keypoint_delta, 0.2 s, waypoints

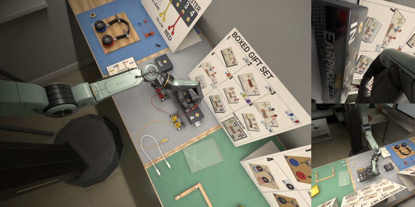R 188 678 190, 47 39 -79, 86 0 51, 0, tips 22 43 128, 25 63 131, 8 54 79, -14 51 70. Camera 1532, 0 96 29, 100 0 0

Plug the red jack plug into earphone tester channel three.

R500504500500500500500500500t500503498i501497498m500500500r500500499
